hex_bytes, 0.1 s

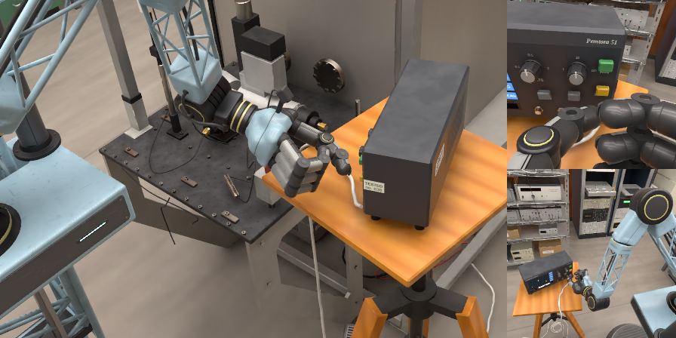R 57 762 894, 84 38 -40, -43 0 -90, 0, tips 0 -1 176, 30 14 132, 0 15 132, -30 14 132. Camera 854, -8 64 76, 99 12 0

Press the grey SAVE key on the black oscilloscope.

7EB7B1809800800800FFF800800800800800800800800800800800800
